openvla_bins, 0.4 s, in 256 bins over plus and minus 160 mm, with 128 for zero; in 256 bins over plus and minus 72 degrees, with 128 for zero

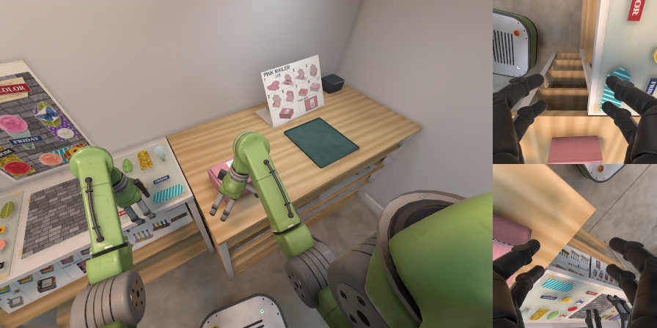R -72 133 647, -33 69 65, -31 57 -76, 80, tips 19 -48 147, 18 48 147, -18 48 146, -18 -48 147. L -348 147 666, 7 60 80, -50 -67 55, 72, tips 18 44 147, 18 -44 146, -18 -44 146, -18 44 146. Base. Head -19 50. Camera 1550, 0 -64 -76

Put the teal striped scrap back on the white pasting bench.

135 137 120 128 128 128 162 128 128 128 128 128 128 128 128 128 128 128 128 118 157 88 131 131 125 146 128 128 128 128 128 128 128 128 128 128 128 128 128 128 128 128 128
